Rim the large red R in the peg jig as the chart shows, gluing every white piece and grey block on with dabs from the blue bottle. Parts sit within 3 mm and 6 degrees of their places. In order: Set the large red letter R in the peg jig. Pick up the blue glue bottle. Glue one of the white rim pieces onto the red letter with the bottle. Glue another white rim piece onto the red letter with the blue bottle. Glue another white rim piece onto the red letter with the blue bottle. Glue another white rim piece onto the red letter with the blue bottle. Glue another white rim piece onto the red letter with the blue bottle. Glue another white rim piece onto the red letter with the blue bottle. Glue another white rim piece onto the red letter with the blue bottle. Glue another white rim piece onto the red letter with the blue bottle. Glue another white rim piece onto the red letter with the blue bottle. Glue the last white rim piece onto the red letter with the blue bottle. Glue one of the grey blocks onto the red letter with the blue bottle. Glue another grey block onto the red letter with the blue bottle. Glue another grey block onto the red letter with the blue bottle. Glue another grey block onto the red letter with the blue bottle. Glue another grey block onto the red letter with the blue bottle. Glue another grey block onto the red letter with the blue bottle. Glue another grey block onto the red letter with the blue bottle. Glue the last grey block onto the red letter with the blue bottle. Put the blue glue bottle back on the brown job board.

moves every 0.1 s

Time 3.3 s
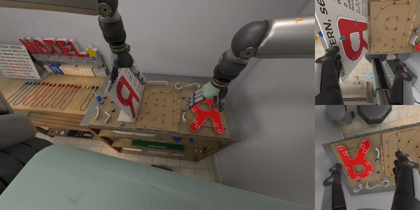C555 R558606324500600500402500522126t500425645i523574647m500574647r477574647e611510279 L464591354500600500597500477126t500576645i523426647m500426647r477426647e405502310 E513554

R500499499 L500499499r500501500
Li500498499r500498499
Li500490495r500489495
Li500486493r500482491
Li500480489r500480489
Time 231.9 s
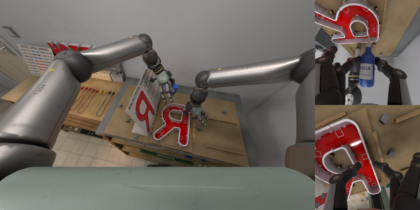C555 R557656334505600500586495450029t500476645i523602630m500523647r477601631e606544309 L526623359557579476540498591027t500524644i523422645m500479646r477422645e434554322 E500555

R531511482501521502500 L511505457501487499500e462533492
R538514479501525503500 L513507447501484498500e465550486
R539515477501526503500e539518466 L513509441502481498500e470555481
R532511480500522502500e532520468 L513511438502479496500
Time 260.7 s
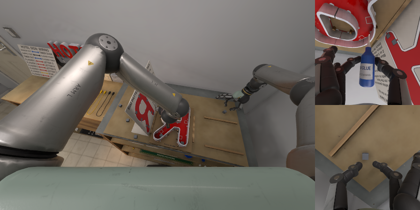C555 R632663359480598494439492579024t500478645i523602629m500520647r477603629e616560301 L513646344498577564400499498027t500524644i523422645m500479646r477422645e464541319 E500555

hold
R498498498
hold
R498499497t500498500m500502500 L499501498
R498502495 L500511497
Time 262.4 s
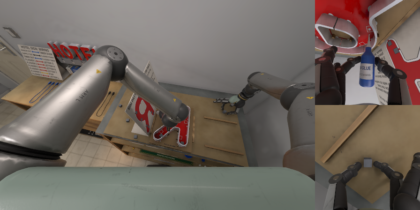C555 R631674357480598494439492579029t500476645i523602629m500522647r477603629e614567301 L514653343498577564400499498027t500524644i523422645m500479646r477422645e465549319 E500555

hold
R497498497
R497497497 L498499499
hold
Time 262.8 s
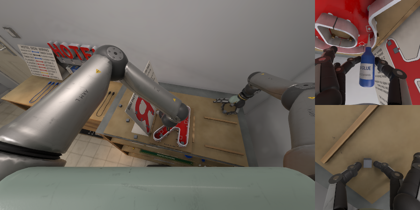C555 R631673357480598494439492579029t500476645i523602629m500522647r477603629e615566300 L514653343498577564400499498027t500524644i523422645m500479646r477422645e465549319 E500555

hold
Rm500499500 L499497498
R499500499t500504500m500496500 L499488498
R500501499t500505500m500495500 L498477499500501499500
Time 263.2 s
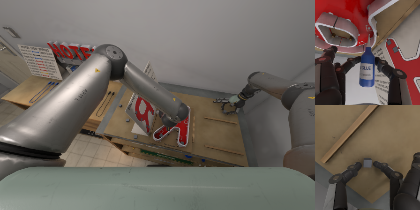C555 R631673357480598494439492579027t500477645i523602629m500521647r477603629e614567301 L514651343498577564400499498027t500524644i523422645m500479646r477422645e465547319 E500555

Rt500505500m500495500 L495463499499504499500e482469502
Rt500505500m500494500 L490453498499508499500e473454500
Rt500505500m500494500 L483447498498515499500e449451499
Rt500501500m500498499r500499501 L477445498498521498500e425455495
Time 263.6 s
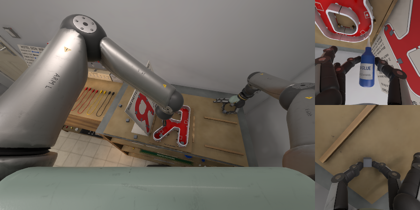C555 R631674358479598494439492579018t500482645i523602629m500517647r477603629e613567301 L510632343507578562401500511027t500524644i523422645m500479646r477422645e451529320 E500555

Ri500498501r500498502 L474445498499524497500e408463488
Ri500498502r500497503 L472445498501526497500e399476478
Ri500498502 L472450499503526496500e396491468
Rt500501499i500498502 L472456498504526495500e399505458
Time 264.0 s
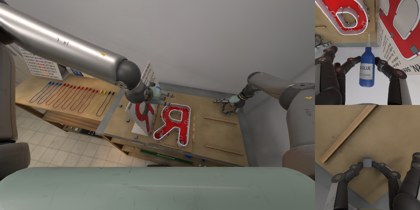C555 R632674358480598494439492579018t500481645i523601630m500517647r477601631e614567301 L500610342533576556412504547027t500524644i523422645m500479646r477422645e411518310 E500555

R499490497 L472466498507527495500
R499478498 L472478498509527494500
R499465499r500500499 L475491499509522494500
R496457498 L482501500508516496500
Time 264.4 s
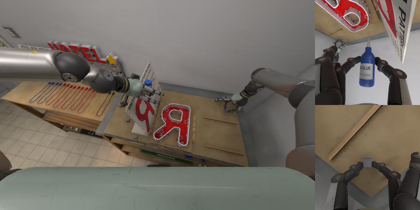C555 R632665358480598494439492579018t500481645i523599632m500517647r477600632e618561299 L489599342558566547435503576027t500524644i523422645m500479646r477422645e376530290 E500555

R482462496500502500500r500500499 L490504500506509498500
R463474493500503500500r500500501e518479483
R448487491499503500500r500500501e511489487 L500500499
R439496490499504500500e506497493
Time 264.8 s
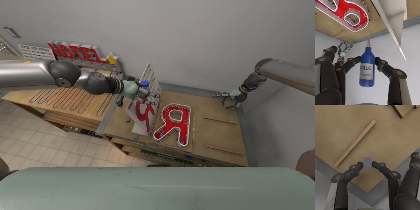C555 R617654356480598495442492581018t500481645i523599632m500517647r477600631e626552292 L487600342563563546442499581027t500524644i523422645m500479646r477422645e371535285 E500555

R436501490500505500500e502502497 Le501499501
R435501491501504501500r500500499e499503502
R435502490500504501500
R436503489500505501500
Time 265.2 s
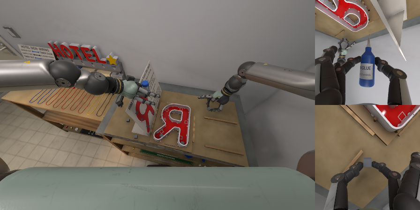C555 R590655352480598496448492585018t500481645i523599632m500517647r477598633e626553292 L487600343563563546442500581027t500524644i523422645m500479646r477422645e371534285 E500555

R436502490500505500500
R436502489500504500500e482506520
R436502489500504501500e479506522
R436502490500505501500e476507522
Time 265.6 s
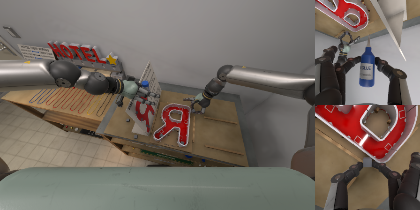C555 R561656348479598498453492588018t500481645i523599632m500517647r477596635e620556299 L487600342563563546442500581027t500524644i523422645m500479646r477422645e371534285 E500555

R437502490500505501500e471509525
R437502490500504501500e468510524
R437502489500504501500e465510524
R439502490501504500500e462509523
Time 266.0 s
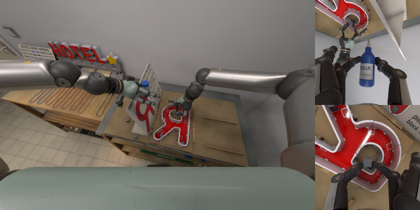C555 R534657344479598499460492591018t500481645i523599632m500517647r477596635e606560309 L487600342563563546442500581027t500524644i523422645m500479646r477422645e372534285 E500555

R450502491500504500500e465508519
R464500493500503501500
R482500496
R494499497
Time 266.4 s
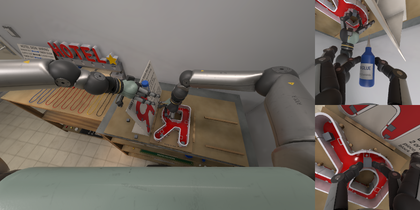C555 R518658342479598500464492593018t500481645i523599632m500517647r477596635e596562314 L487600342563563546442500581027t500524644i523422645m500479646r477422645e372534285 E500555

R501499499
hold
hold
hold
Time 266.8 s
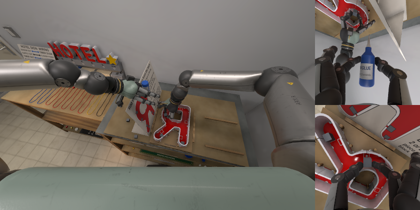C555 R518658342478598500463492593018t500481645i523599632m500517647r477596635e595562314 L487600342563563546442500581027t500524644i523422645m500479646r477422645e372534285 E500555

hold
hold
R502500499 L502499498
R503501500 L503500498
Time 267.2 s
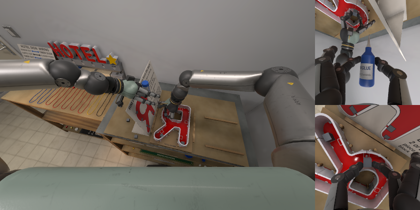C555 R518658342478598500463492593018t500481645i523599632m500517647r477596635e596562314 L487600342563563546442500581027t500524644i523422645m500479646r477422645e372534285 E500555

R503500500 L503500498500501500500
hold
hold
R500501498
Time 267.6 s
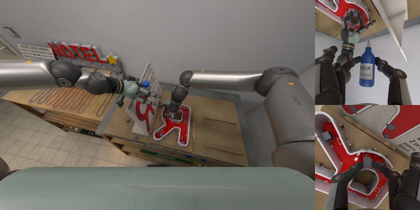C555 R518658342478598500463492593018t500481645i523599632m500517647r477596635e596562314 L487600342563563545442500582027t500524644i523422645m500479646r477422645e372534286 E500555

R500507497499502500500
R500514497498503500500
R498517498499502500500
R496517499
